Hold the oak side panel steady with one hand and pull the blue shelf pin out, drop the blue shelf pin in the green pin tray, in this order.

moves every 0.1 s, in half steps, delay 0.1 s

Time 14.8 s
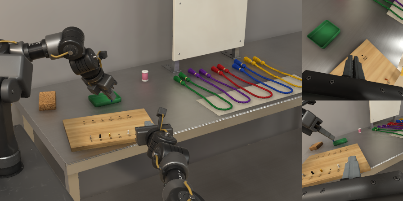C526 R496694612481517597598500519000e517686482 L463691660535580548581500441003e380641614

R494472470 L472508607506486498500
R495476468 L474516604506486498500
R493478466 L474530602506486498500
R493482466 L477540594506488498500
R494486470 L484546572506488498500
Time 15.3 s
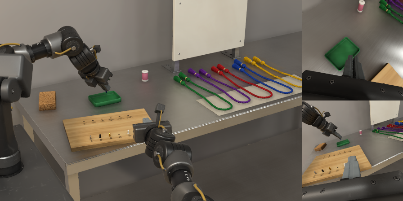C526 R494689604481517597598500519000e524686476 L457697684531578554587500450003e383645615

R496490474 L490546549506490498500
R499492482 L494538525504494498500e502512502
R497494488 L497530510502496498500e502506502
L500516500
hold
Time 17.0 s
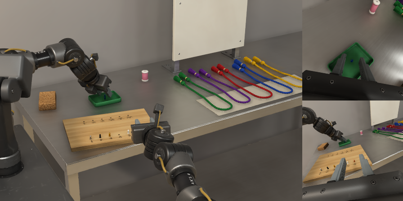C526 R493687600481517597598500520036e527686474 L455706691529576558589500455035e384647616

L498460494
L495440486
L488424475
L481416463
L479424460
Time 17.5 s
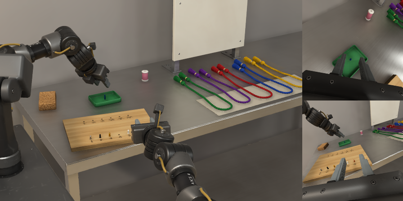C526 R493687600481517597598500520036e527686474 L453690686529576558589500455035e380643615

L483444463
L488470477
L495488490
hold
hold
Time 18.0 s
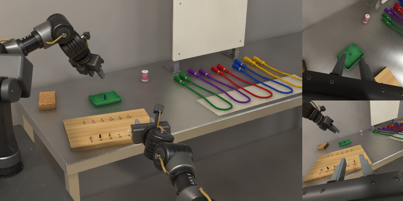C526 R493687600481517597598500520036e527686474 L450682681529576558589500455035e377642614

hold
hold
hold
hold
hold
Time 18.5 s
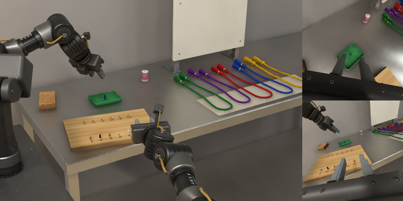C526 R493687600481517597598500520036e527686474 L450682681529576558589500455035e378642614

hold
hold
hold
hold
hold
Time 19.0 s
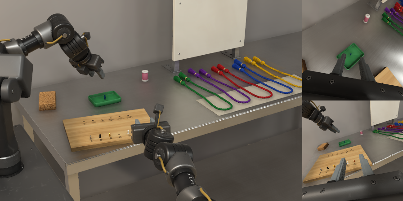C526 R493687600481517597598500520036e527686474 L450682681529576558589500455035e378642614

done
